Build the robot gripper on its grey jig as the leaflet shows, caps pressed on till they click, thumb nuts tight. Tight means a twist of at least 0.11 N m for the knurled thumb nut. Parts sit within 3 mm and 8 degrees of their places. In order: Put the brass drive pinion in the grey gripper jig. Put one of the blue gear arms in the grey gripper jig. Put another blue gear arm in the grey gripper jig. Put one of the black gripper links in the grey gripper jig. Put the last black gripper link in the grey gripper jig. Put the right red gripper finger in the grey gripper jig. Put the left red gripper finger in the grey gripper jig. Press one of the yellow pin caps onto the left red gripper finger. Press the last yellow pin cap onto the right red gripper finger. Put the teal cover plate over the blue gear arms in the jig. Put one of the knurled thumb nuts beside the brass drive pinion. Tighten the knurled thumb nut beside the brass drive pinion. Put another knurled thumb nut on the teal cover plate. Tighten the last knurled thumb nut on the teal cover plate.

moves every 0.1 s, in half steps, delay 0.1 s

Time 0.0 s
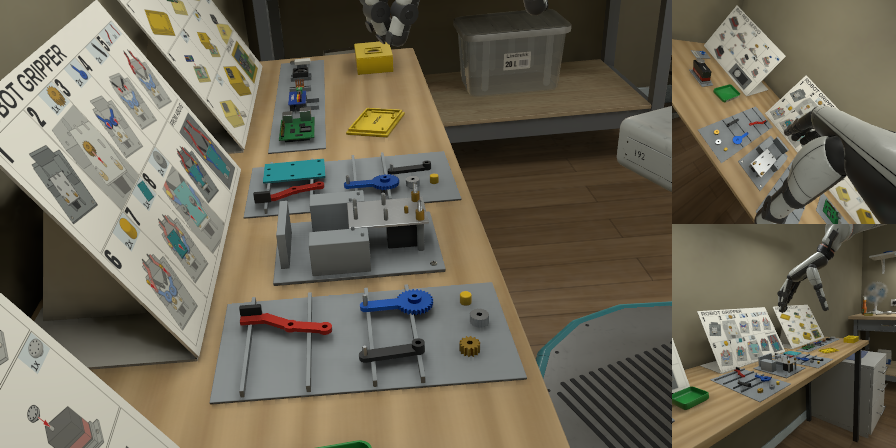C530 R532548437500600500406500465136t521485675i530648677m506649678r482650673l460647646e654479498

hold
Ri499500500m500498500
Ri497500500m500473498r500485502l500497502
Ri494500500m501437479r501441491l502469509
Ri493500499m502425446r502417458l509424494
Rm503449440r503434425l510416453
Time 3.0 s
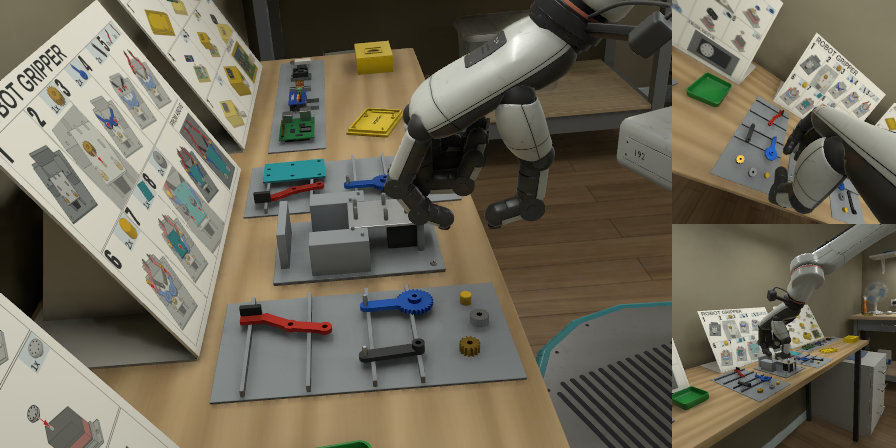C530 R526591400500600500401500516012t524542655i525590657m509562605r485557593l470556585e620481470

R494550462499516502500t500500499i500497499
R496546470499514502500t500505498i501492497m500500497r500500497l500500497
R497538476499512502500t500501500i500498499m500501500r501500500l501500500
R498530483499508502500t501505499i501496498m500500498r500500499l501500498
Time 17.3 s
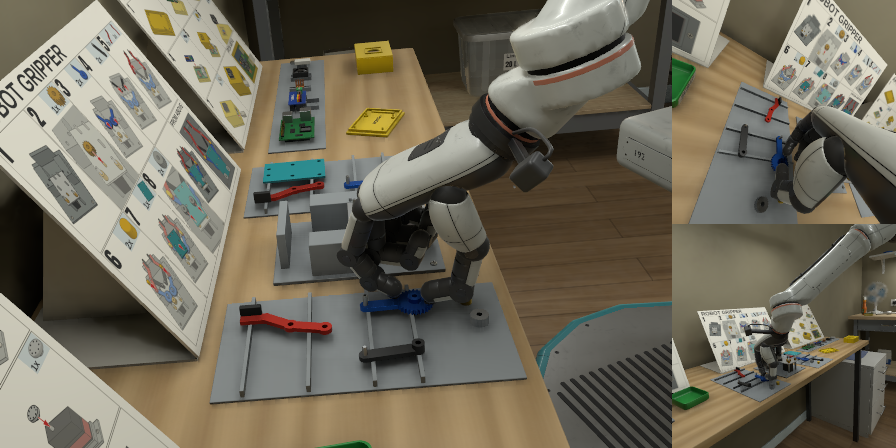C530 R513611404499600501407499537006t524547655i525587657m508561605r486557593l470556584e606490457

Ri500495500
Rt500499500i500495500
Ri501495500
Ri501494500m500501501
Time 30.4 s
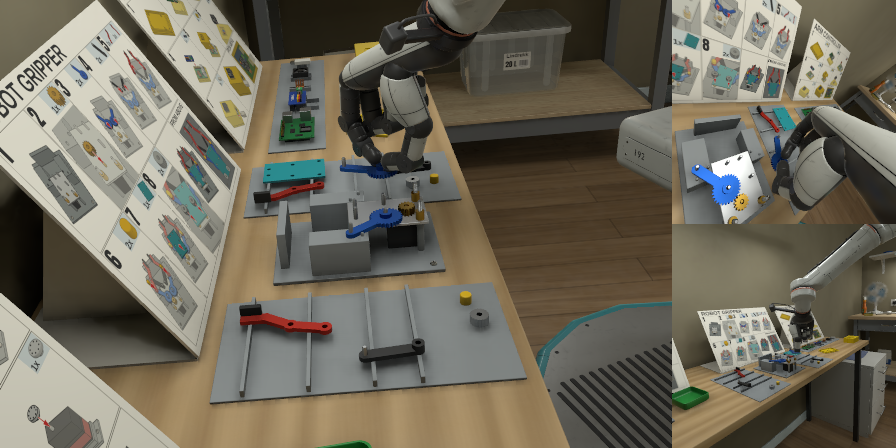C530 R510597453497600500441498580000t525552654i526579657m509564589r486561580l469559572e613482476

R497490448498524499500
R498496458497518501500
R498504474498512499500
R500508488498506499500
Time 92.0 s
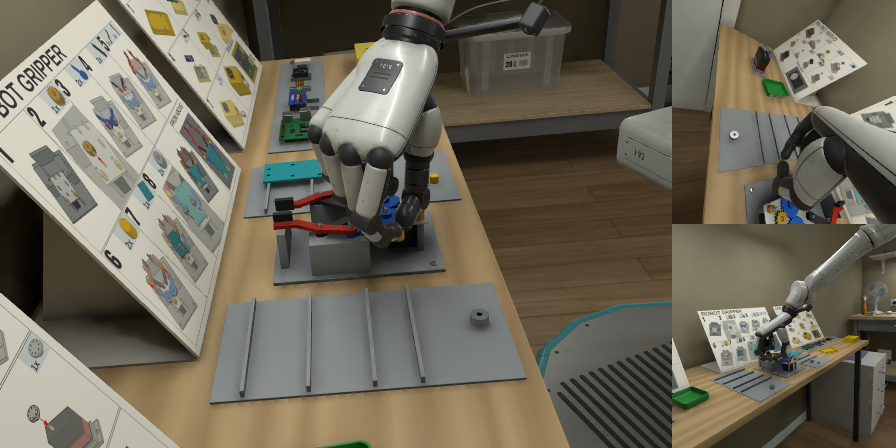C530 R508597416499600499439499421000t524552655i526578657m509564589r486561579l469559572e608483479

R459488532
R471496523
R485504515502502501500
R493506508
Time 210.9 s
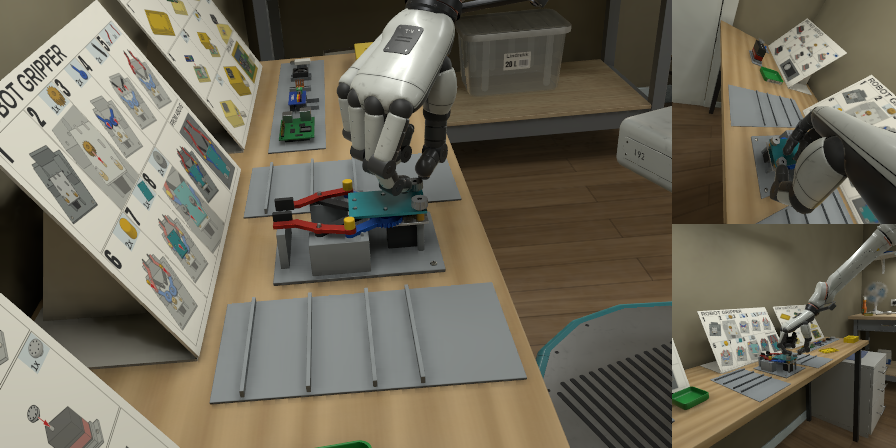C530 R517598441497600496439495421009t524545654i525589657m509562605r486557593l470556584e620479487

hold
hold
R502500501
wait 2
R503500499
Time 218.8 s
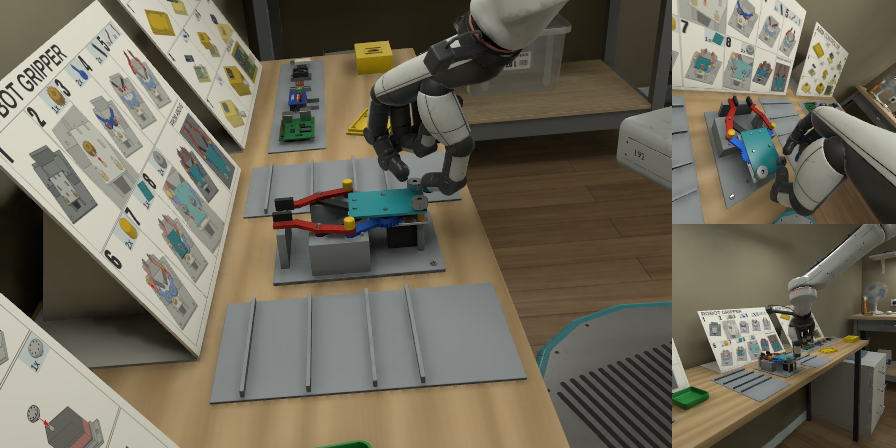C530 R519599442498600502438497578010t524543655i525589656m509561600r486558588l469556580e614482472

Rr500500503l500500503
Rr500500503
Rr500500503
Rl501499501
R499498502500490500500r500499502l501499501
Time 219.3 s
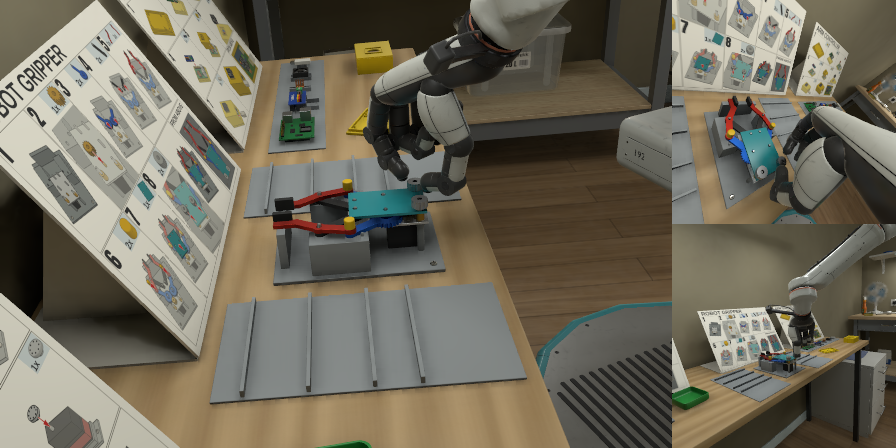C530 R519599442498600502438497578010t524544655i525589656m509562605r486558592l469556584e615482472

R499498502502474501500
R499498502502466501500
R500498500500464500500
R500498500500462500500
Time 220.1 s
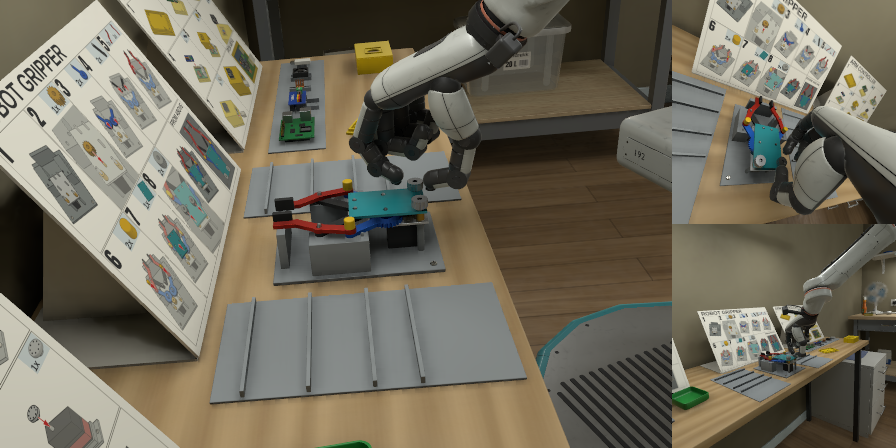C530 R518599442497600502410496544010t524544655i525589656m509562605r486557594l470555585e622479479

R501498503499464502500
R499498502499464502500
R499498502497464501500
R499498502497474501500
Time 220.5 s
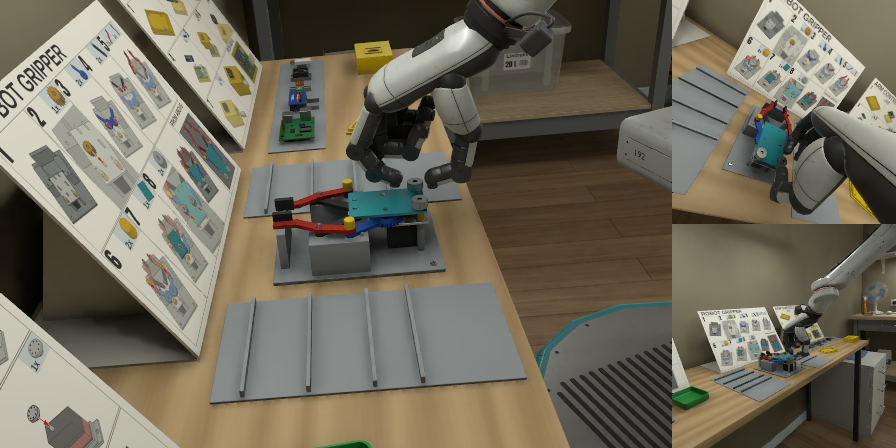C530 R518599442497600501401497517010t524544655i525589656m509562605r486557594l470555585e627478484

hold
hold
Rt501501500i500499500
R502498501t500505500i500495500
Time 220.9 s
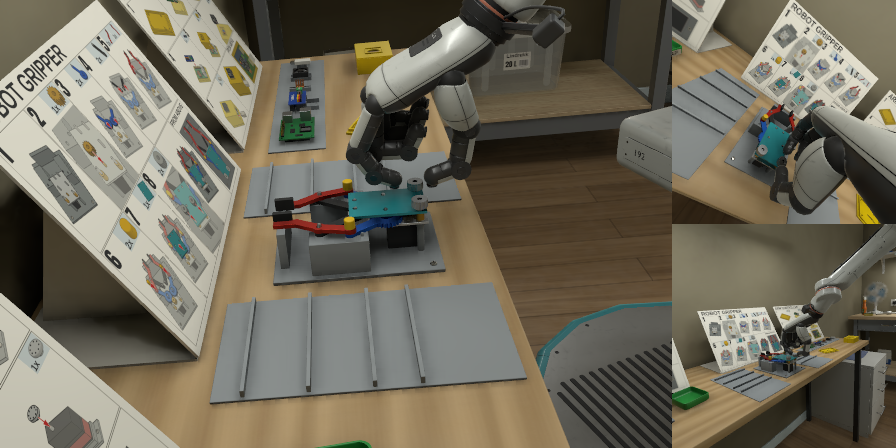C530 R517599442496600500400496505010t524544655i525589656m509562605r486557594l470555585e628478485

Rt500505500
Rt500504500i501495500
Rt500498500i501495500
Ri500495500
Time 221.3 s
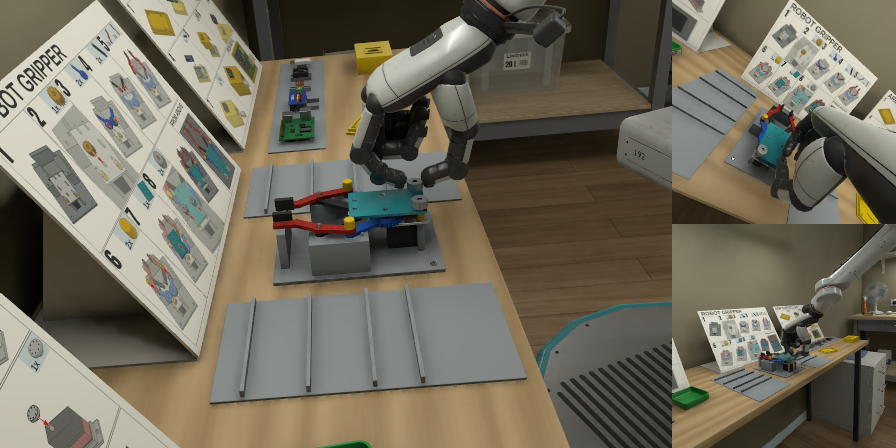C530 R518599442496600500400496506003t524548655i526584657m509562605r486557594l470555585e628478485

Ri500498500
Rt501505498i501496497m500500499r500500499l500500499
Rt501513495i502490494m500500496r500500496l500501497
Rt501515494i502488493m500500495r500500496l501501496
Rt501510496i501491495m500500495r500500496l501501496
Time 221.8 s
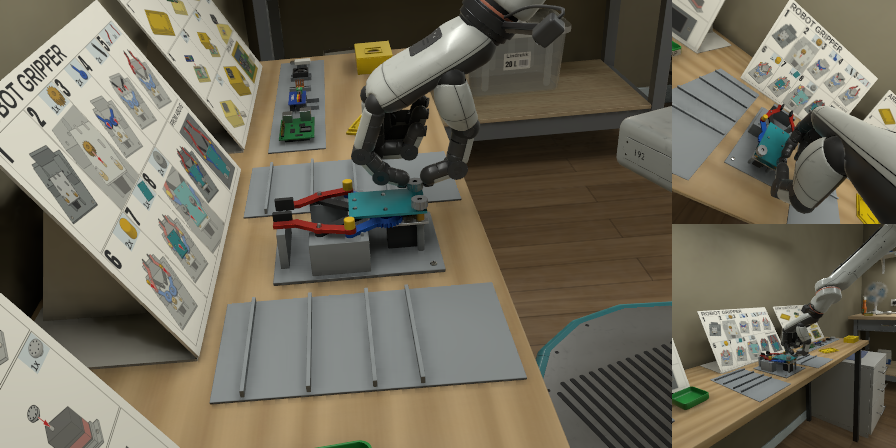C530 R517599442496600500400496506001t524548654i526581656m509562603r486557592l470556583e628478485

Rt502511496i502489495m500500495r500500496l501501496
Rt501507497i501492497m500500496r500500496
Rt501508497m500500496r500501496l500501497
Rt502510496i502490495m500500496r500501496l500501497
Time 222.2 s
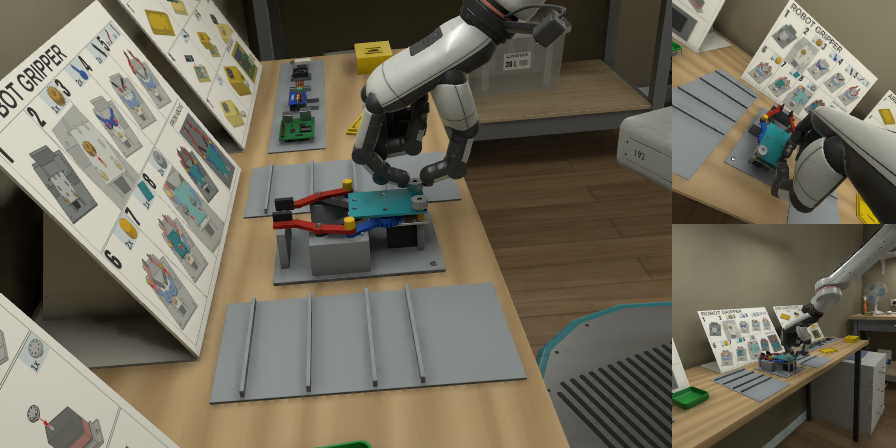C530 R518599442496600500400496505001t524549654i526581656m510562596r486557587l470557578e628478485

Rt502512495i503488494m500500496r499501496l500501497
R502502501500510500500t502513494m500501497r499501497l500501497
R502502501500526500500t501514494i502487493m500502498r499502498
R503502499502534501500t501514494i501486493r500502499
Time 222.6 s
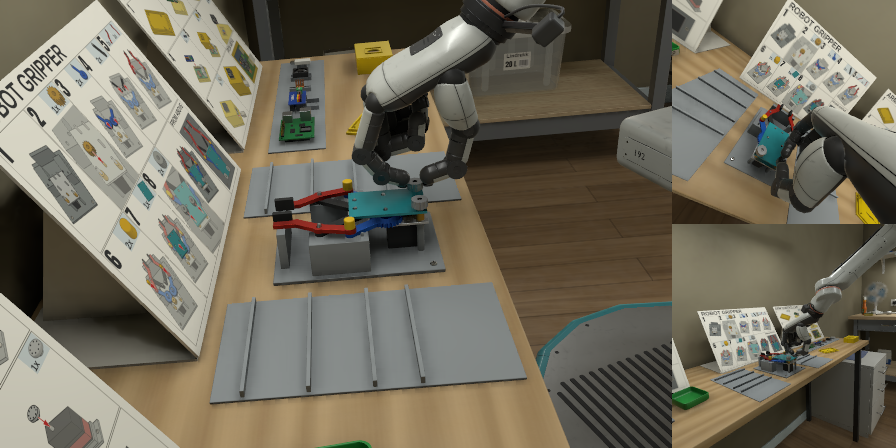C530 R518599442496600500400496509001t525549654i527581656m510562592r486558582l469558574e628478485

R502502501503536499500t503515493r500502500
R503502504501536498500i503485492m500500501
R503504502500536500500t505516493i503485492
R503504502500536500500
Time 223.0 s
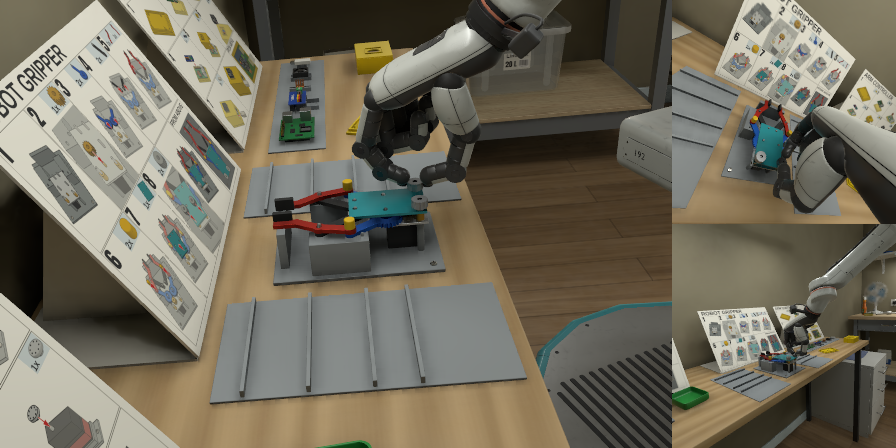C530 R518598442496600501406496534002t522549655i526581656m510564591r486560581l469559573e625478481

R503504502501536498500t506517492i502484492m500500499r500501499
R503504502501536498500t507518491i503484491
R503504499501538498500
R504504500501538498500
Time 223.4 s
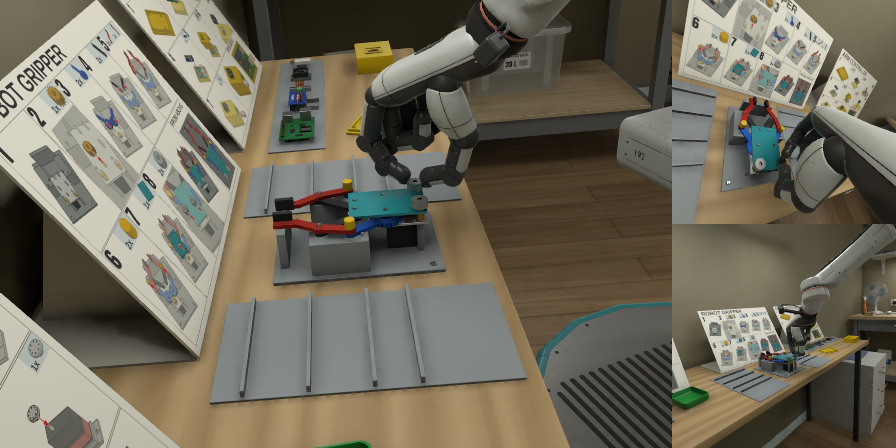C530 R518598442497600501418496558001t520549655i526580656m510564591r486561581l469559573e620480477

R503504499501536498500t508519491i502483491m500500499r499500499l500501499
R503504499501530498500
R502504501500522500500
R502506501500514500500t510519490r500501499
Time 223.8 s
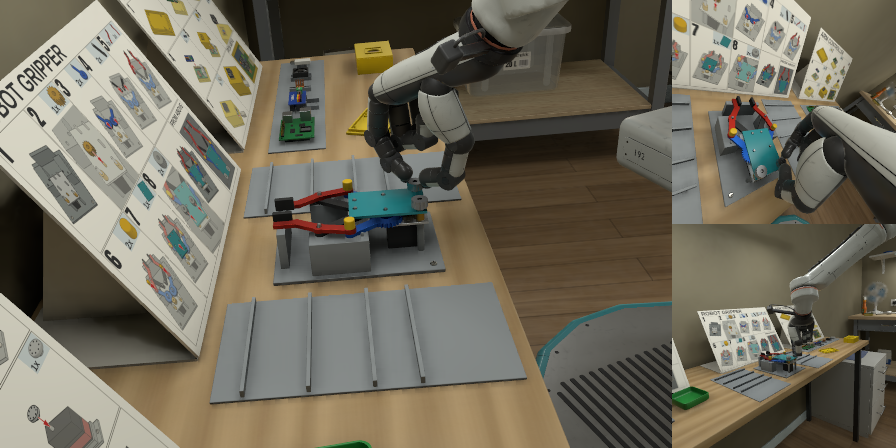C530 R518598442498600502436497576001t519549655i526580656m510564590r485561580l469560572e615482472

R503504499501512498500
R501504498501514498500
R501504498500514500500
hold
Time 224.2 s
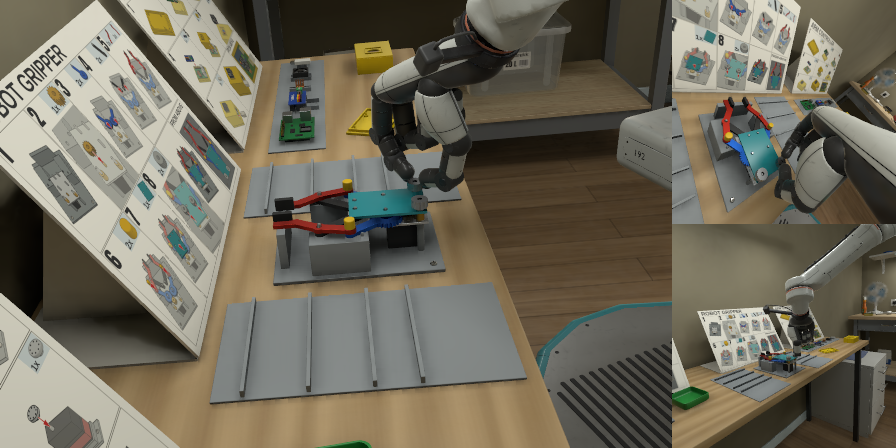C530 R519598442498600503444497582001t519549655i526580656m510564590r486561579l469560572e613483470

R501504498500504500500
R500498500500500500500
hold
R500500500t511520489i503484492
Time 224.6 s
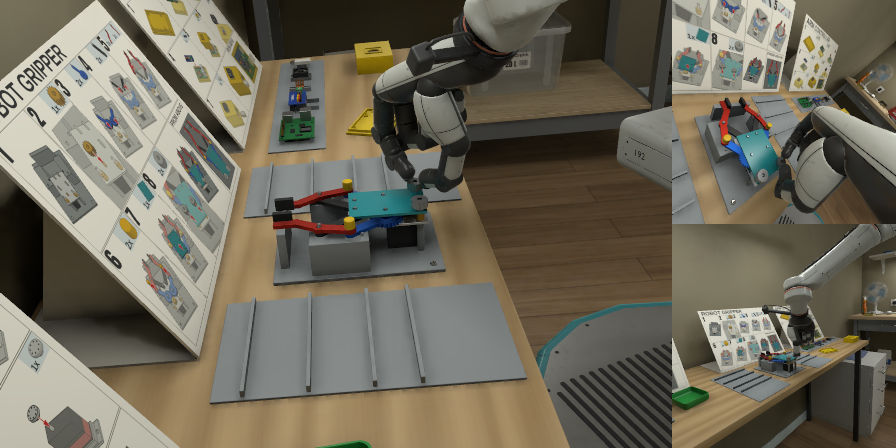C530 R519598442498600502446497584001t520549655i526580656m510564590r486561579l469560572e612483470

hold
hold
R502498501500500500500
hold
hold
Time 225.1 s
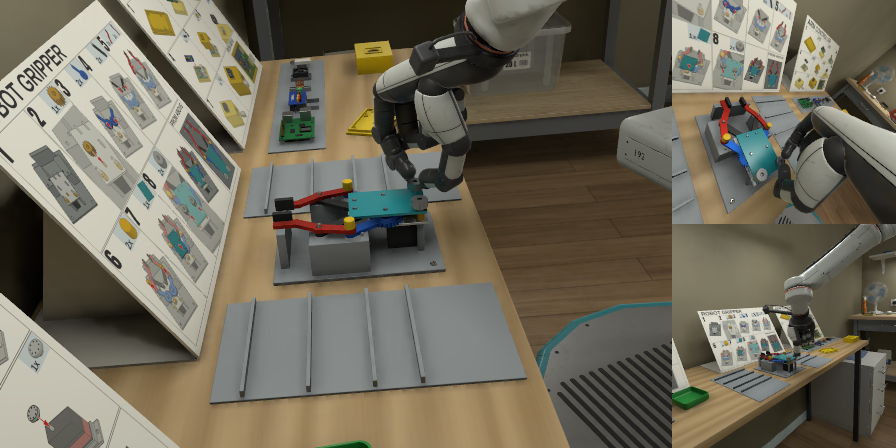C530 R519598443498600503445497583001t521549655i526579656m510564590r486561579l469560572e613483470

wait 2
R502498501500500500500
hold
Rt510520489i503486493
hold
Rt506514493i501490495
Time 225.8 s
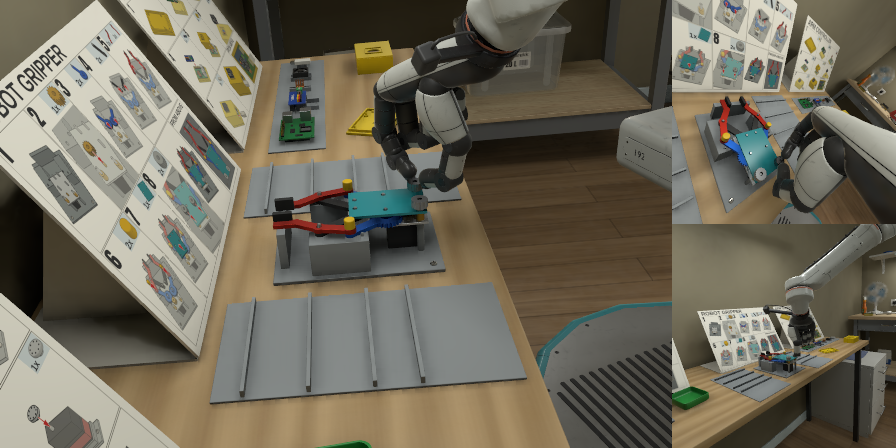C530 R520598443499600503445497583001t523549655i527579656m510564590r486561579l469560572e613483471

Rt501503499i500497499
Rt499499500i499500500
Rt500498500i500502500r501500500l499500500
Rt500497500i500503500
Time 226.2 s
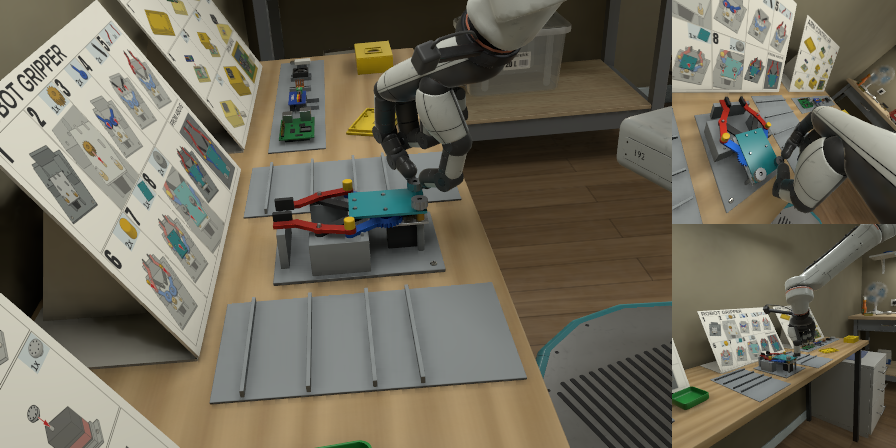C530 R519598443498600503445497583001t522549655i526580656m510564590r486561579l469560572e613483471

Rt500496500i500503500
Rt501494500i499508500m500499506r499500504l502498505
Rt501497499m499499508r499499506l502497507
Rm499500509r500495507l501498504
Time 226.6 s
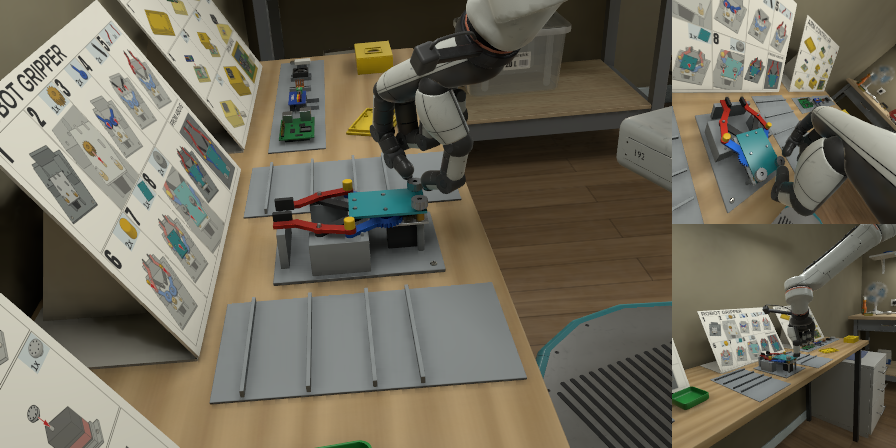C530 R519598443498600503445497583010t523543655i525587656m510563593r486561582l469558575e613483470

Rt501501500m500500508r500497507l501498505
Rm500499507r500501505l501498504
Rr500501504l501498504
Rr500500503l500500503
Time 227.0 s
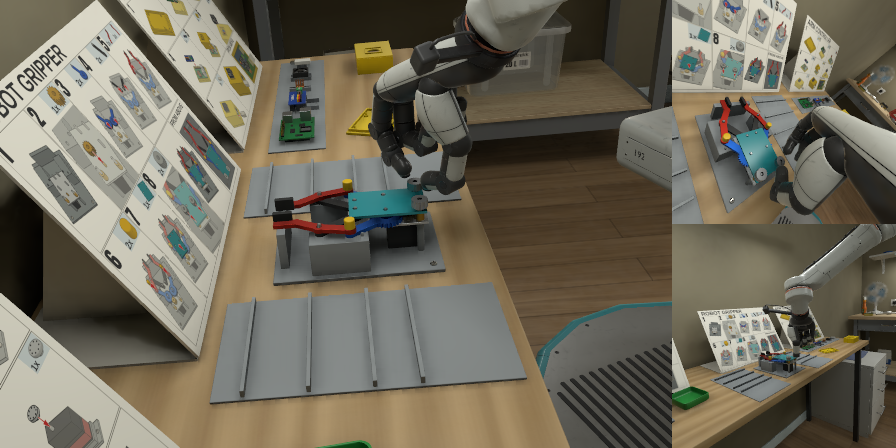C530 R519598443498600503445497583010t524544655i525589656m509562604r486559591l470555582e613483470

Rm500500501
Rr500499502l500501502
R501496503t500497500i499503500
R501488503
R503478502500502500500l501500500
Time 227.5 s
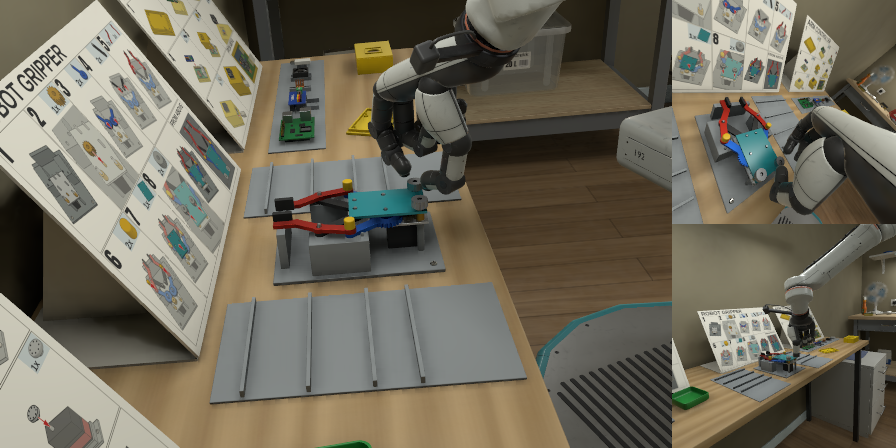C530 R519598443498600503445497583013t524542655i524591656m509561605r486557594l469556585e613483470

R507466499
R513454501
R522440501
R528436499
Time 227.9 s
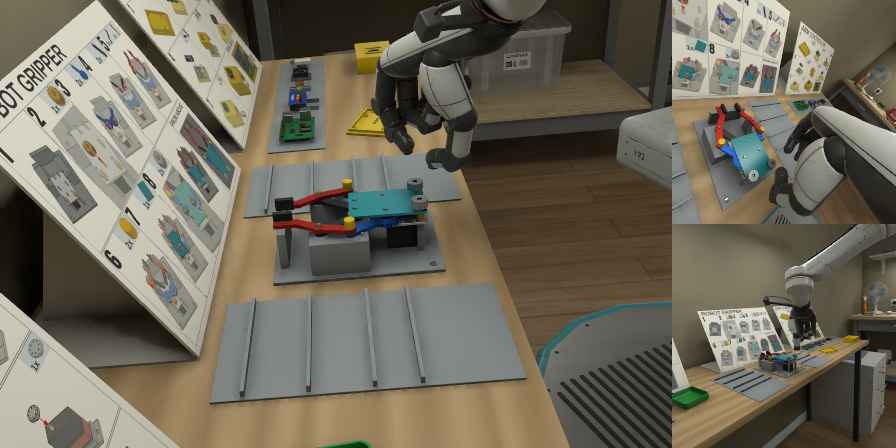C530 R521589443498600503446497584015t524541655i524593656m509561605r486557594l470556585e616482473

R525442500
R520454502
R511466501
R506478501
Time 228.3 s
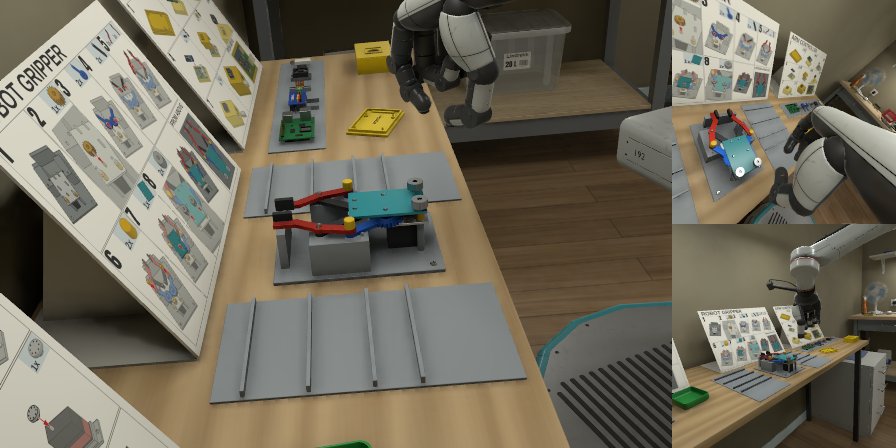C530 R526578443498600503446497584015t524541655i524593656m509561605r486557594l470556585e623479477

R502490501
hold
hold
hold
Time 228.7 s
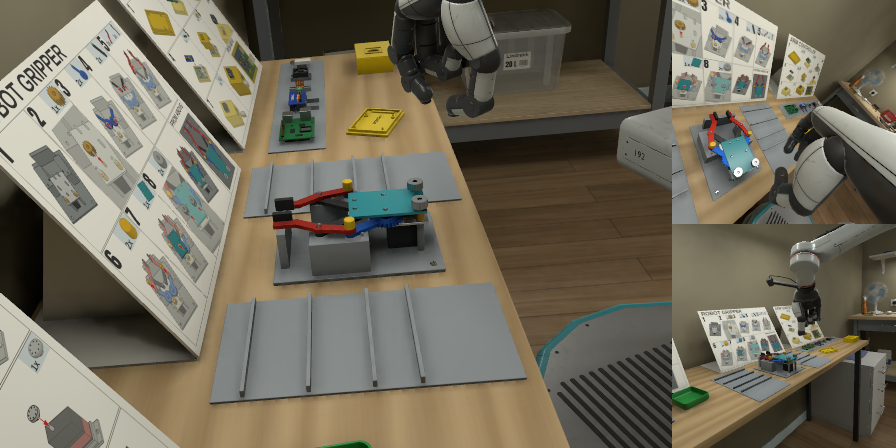C530 R526576442498600503446497584015t524541655i524593656m509561605r486557594l470556585e624479478

hold
hold
hold
hold
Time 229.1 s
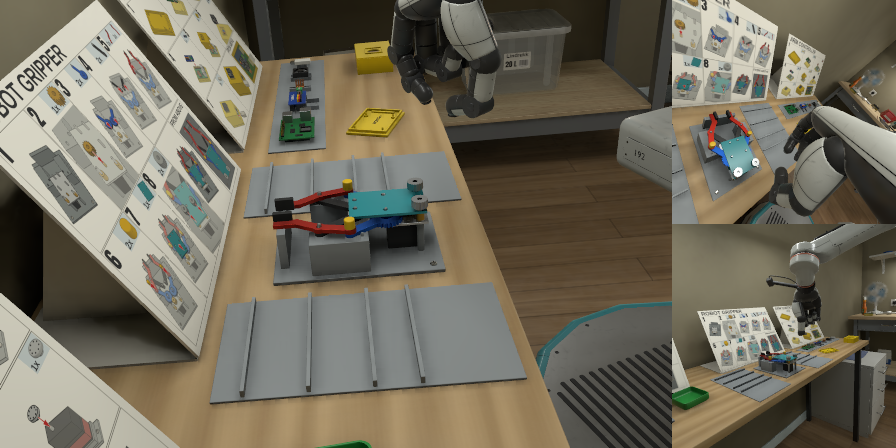C530 R526576442499600503446497584015t524541655i524593656m509561605r486557594l470556585e624479478

hold
hold
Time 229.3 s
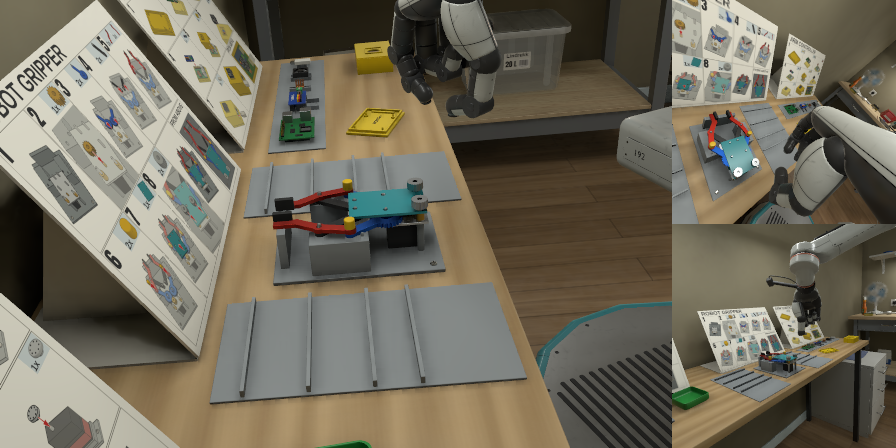C530 R526576442499600503446497584015t524541655i524593656m509561605r486557594l470556585e624479478

hold
hold
hold
hold
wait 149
done
